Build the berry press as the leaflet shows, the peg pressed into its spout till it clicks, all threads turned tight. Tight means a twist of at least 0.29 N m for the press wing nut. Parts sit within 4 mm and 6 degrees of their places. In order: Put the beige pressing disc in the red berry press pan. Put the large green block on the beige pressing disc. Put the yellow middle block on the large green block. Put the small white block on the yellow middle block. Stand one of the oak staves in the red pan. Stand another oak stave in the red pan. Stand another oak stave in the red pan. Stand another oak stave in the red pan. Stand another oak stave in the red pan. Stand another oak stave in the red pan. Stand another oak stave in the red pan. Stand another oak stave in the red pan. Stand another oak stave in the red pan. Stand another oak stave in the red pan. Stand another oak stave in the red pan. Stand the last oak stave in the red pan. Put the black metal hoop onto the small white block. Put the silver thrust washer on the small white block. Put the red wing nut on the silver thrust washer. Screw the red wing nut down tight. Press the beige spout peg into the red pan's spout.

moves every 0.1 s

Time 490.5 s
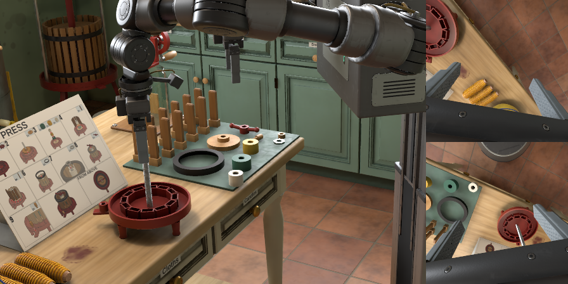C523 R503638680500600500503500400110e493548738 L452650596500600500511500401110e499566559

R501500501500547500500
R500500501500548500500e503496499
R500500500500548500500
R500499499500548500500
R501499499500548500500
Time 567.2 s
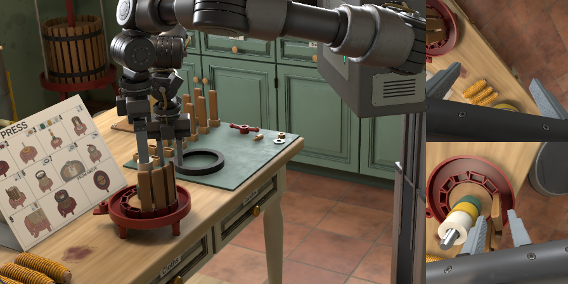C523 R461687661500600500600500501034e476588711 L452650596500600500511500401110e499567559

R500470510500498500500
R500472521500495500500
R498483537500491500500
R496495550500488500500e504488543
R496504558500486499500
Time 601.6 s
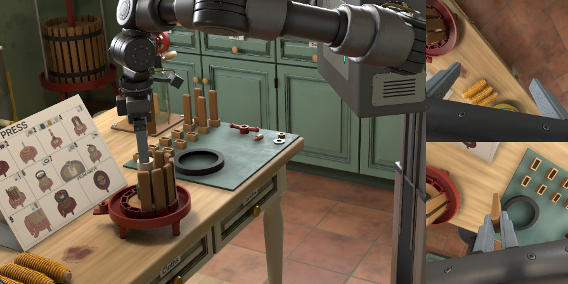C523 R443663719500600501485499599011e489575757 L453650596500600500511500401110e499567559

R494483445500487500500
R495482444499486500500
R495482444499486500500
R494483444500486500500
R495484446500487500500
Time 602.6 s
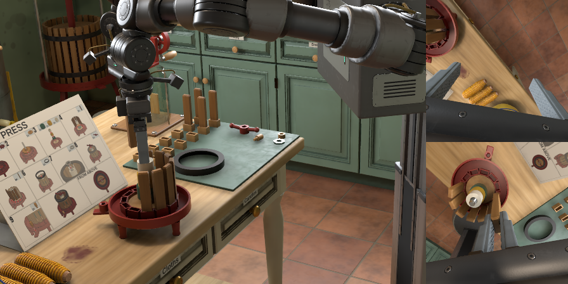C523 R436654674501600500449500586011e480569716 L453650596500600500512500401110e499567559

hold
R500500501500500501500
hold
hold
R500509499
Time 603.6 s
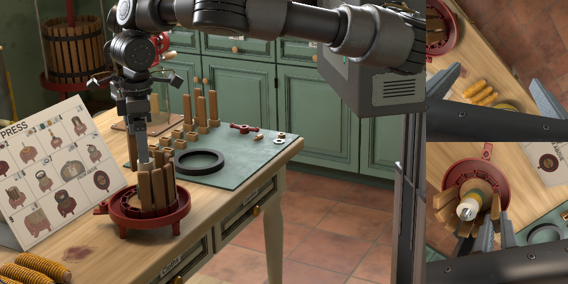C523 R436673675500600500449500586011e477580715 L452650596500600500511500401110e499567559

R501536500
R500527500
R500518500
R501514500
R500513500
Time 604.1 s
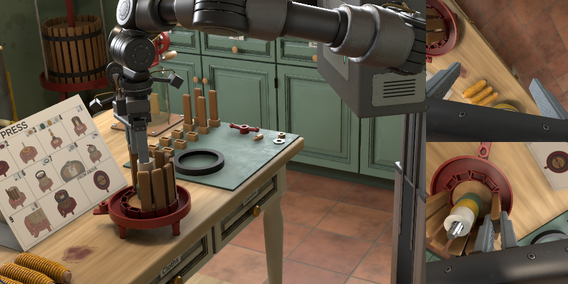C523 R436685675500600501449499586011e476589713 L453650596500600500511500401110e499567559

R500513500
R500513500
R501513500500500500523e500506497
R500508500
R500502500
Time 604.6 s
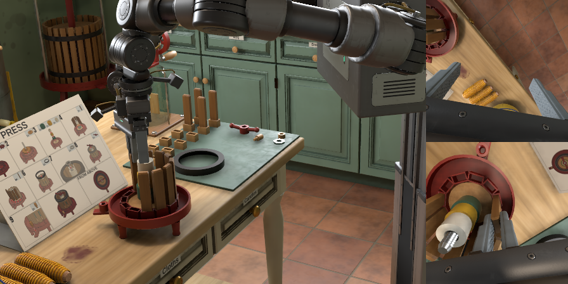C523 R436690675500600501449500586019e476592712 L452650596500600500511500401110e499566559

hold
hold
hold
hold
hold
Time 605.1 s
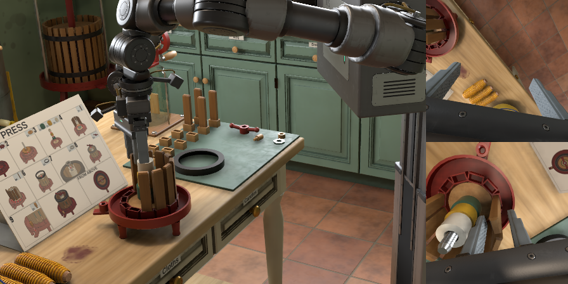C523 R436690675500600501449499586034e476592712 L452650596500600500511500401110e499567559

hold
hold
hold
hold
R500490500
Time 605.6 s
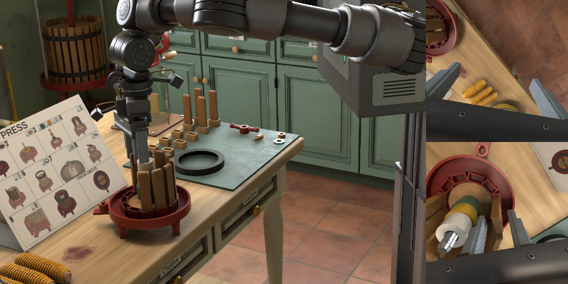C523 R436690675500600501449499586034e476592712 L452650596500600500511500401110e499567559

R500478501
R501466504
R504461510500501500500
R507469521500505500500
R509483534500509500500
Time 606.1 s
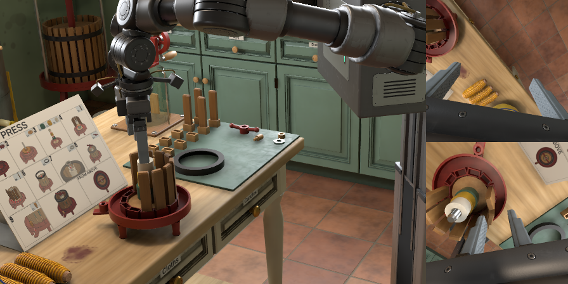C523 R438675680499600501453499588034e477582719 L453650596500600500511500401110e499566559

R511501545500511499500
R513511552500512499500
R514516554500513499500
R514515553500513500500e511507549
R515514553500512500500e514507549
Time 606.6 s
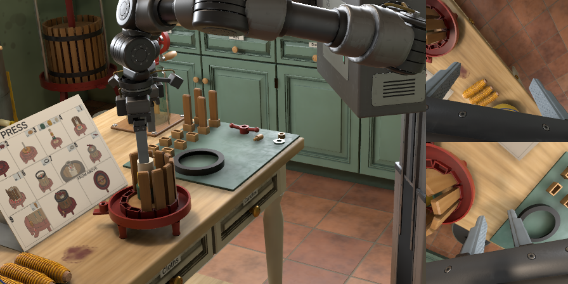C523 R446680706500600501473499596034e482584744 L452650596500600500511500401110e499567559

R515513553500512500500e516506546
R515513555500513500500e519508547
R514512555500513500500e521506544
R514511554500512500500
R514510554500512500500
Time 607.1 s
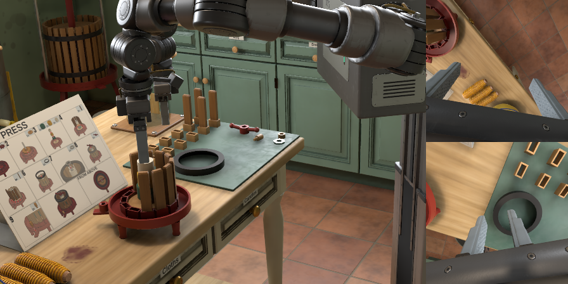C523 R454686733500600500495500600034e493587766 L452650596500600500511500401110e499567559

R515509554500513500500
R515508554500513500500
R514507555500513500500
R514506555500512500500
R514505555500512500500
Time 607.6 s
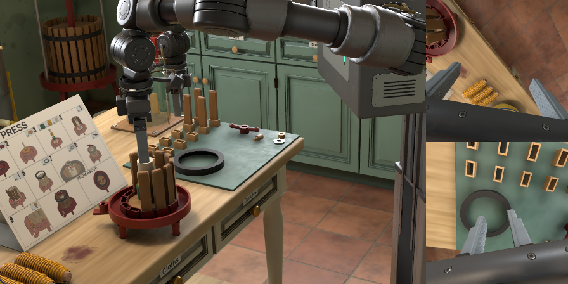C523 R463690760500600500517500599034e508591784 L453650596500600500511500401110e499567559

R515504556501513500500
R515503556501513500500
R515502555500513500500
R515501556500513500500
R514500555500512500500
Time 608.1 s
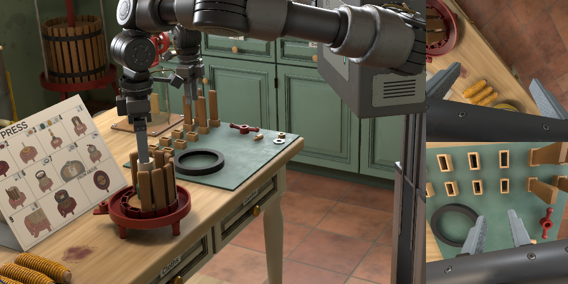C523 R471691788500600500539500592034e524594796 L453650596500600500511500401110e499567559

R513500552500512500500
R513500548501511500500
R510500538501508500500
R507499526501506500500
R503499513
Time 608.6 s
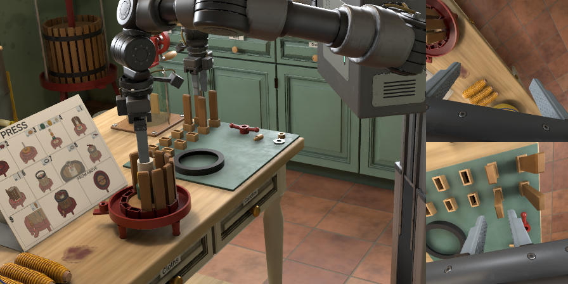C523 R478691808500600500553500585034e532596800 L453650596500600500511500401110e499567559

hold
R500500500500500500500
hold
hold
R500510500
R500519499
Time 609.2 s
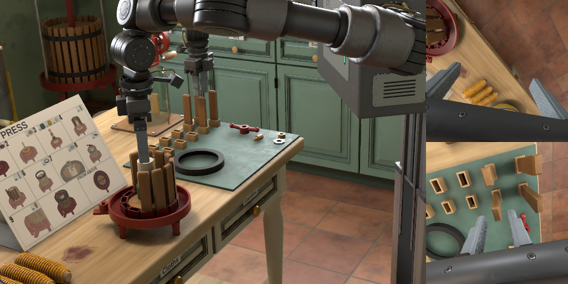C523 R478694808500600500553500585034e532596800 L453650596500600500511500401110e499567559

R500522499
R500518499500500500466
R500511500
R500505500
hold
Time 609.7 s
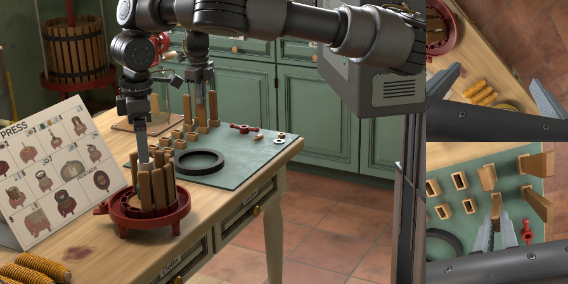C523 R477700808500600500553500585011e529599798 L453650596500600500511500401110e499567559

hold
hold
hold
hold
R501489500
R500477499500499500500
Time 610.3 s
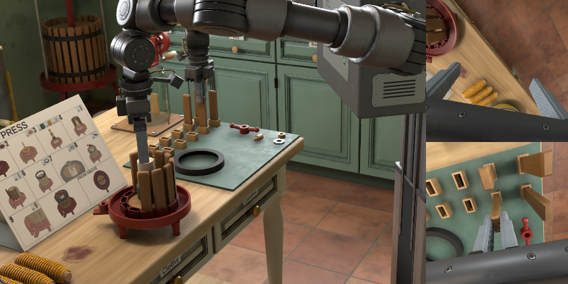C523 R478698808500600500553500585011e530598799 L452650596500600500511500401110e499567559

R498468492500497500500
R495466481500494500500
R491471466500489500500
R486478452500485499500
R483483444500482499500
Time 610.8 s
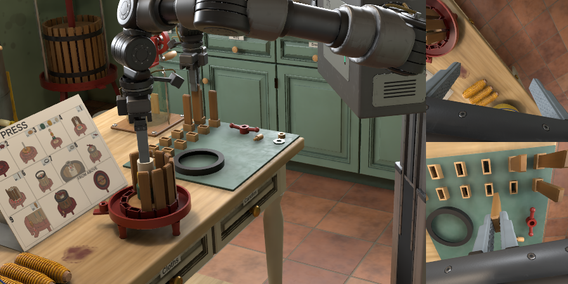C523 R472684793500600501537499593011e530594799 L453650596500600500512500401110e499567559

R483485442500481500500
R484485444499482500500
R485484444499482500500
R485484443499481499500e469487476
R484485442500481500500e467481471
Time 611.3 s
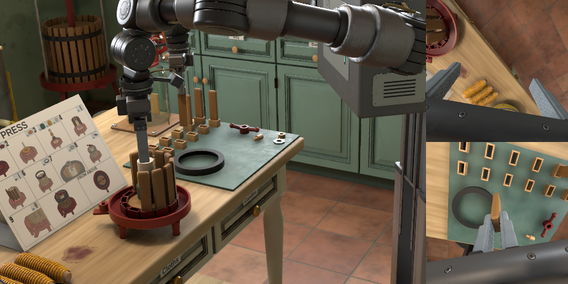C523 R463676765500600500505500600011e516589790 L453650596500600500511500401110e499567559

R483484442500482500500e467479468
R484484443500482500500
R484484443500482500500
R484485444499481500500
R484484444499481500500e473479457
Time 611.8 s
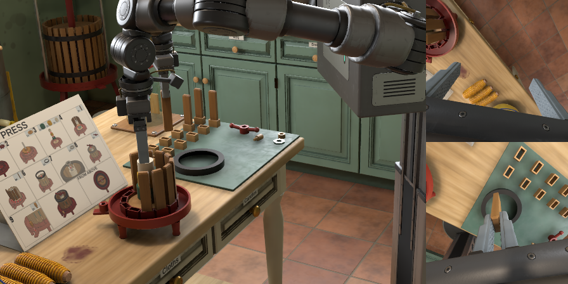C523 R453668736500600500473500596011e500581774 L453650596500600500512500401110e499566559

R484484444500482500500e474477452
R484483443500482500500e477481452
R484484442500482500500
R484484443500481500500
R484485444500482500500
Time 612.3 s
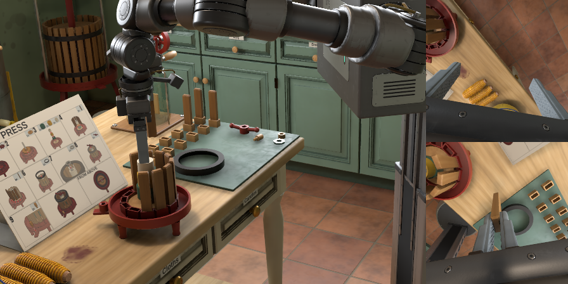C523 R443660708500600501443500582011e487572750 L453650596500600500512500401110e499567559

R484484444499482500500
R484484444499482501500
R484484443500481501500
R485485444500481500500
R485488447500482500500
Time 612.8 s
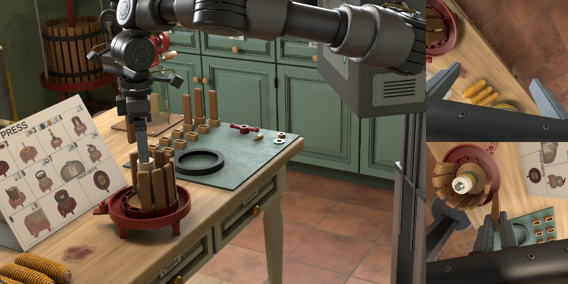C523 R434653680501600500420500560011e481568721 L453650596500600500511500401110e499567559

R487493453500485501500
R491502469500490501500
R495509484500495500500
R498509495
hold
